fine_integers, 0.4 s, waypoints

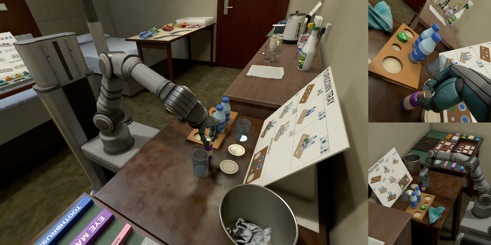R 510 42 84, 1 0 -100, 41 91 0, 14, tips 12 23 105, 18 49 106, 4 50 105. Base. Camera 687 -379 481, -44 69 -58, 86 50 -7
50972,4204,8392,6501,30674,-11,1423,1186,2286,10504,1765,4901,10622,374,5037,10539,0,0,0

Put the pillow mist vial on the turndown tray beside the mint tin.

48837,7898,12155,6496,30671,-8,8,1395,3596,10102,1734,3796,10288,401,4714,10416,13,-38,2
